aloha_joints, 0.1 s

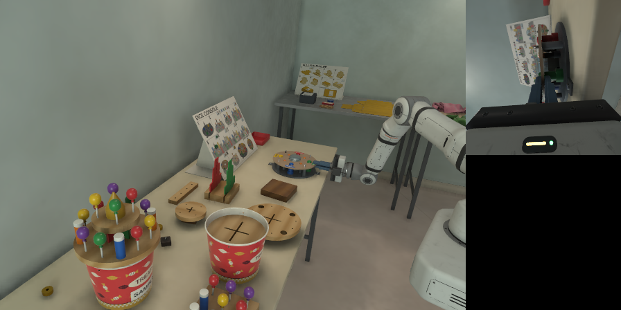R joints 46 76 81 116 80 -70, 675 -345 45, 96 29 1, 1 0 -100, 5. Torso joints 501. Base. Camera 114 943 642, 58 -72 -39, -77 -64 4
[0.796, 1.329, 1.418, 2.022, 1.403, -1.217, 0.04, 0.501, 0.000, 0.000, 0.000]

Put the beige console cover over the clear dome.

[0.796, 1.325, 1.424, 2.020, 1.399, -1.212, 0.18, 0.501, 0.000, 0.000, 0.000]
